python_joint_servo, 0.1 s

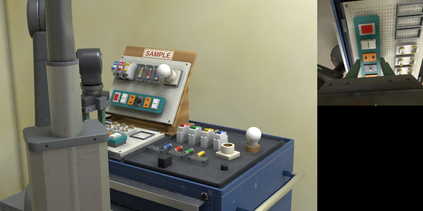R joints 16 30 79 0 71 -50, 517 -204 53, 0 0 -100, 55 -84 0, 55. Torso joints 420. Base. Camera -986 140 547, 90 -34 -26, -36 -93 -2
arm.servo_j([0.288, 0.517, 1.378, -0.001, 1.243, -0.865])
arm.gripper.move(0.055)
torso.move(0.420)
base.move(0.000, 0.000, 0.000)

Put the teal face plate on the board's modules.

arm.servo_j([0.288, 0.516, 1.376, -0.001, 1.248, -0.865])
arm.gripper.move(0.070)
